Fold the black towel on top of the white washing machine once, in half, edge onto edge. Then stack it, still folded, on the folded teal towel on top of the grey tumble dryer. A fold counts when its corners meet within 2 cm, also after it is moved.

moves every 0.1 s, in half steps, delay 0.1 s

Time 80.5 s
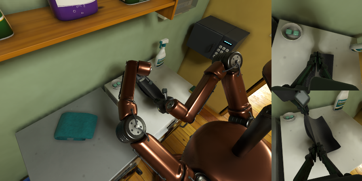C553 R545685370484576563586480546006e622605381 L513684416493588547584480550005e502634300

hold
hold
hold
hold
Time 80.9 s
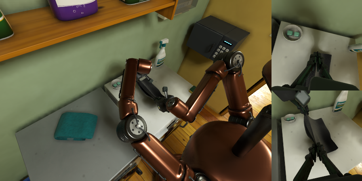C553 R545682370484576564586479546006e623604380 L513682416493588547584480551005e503633300

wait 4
R497508495498500501500 L498510497498500501500
R492520491498500504500 L493522493e497500495
R487536487496500505500 L485538488496500505500
R483548485497500507500 L481546486496502505500
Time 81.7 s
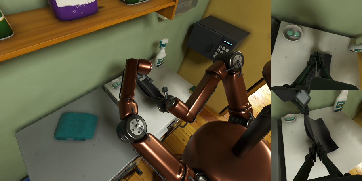C553 R544683370483576563586480546006e622604380 L513683416493588546584480551005e503634300

R483548485497500507500 L481544486494502506500
R484542487497500507500 L483540485494502506500
R488528489 L484526487494500509500
L484516487493500512515
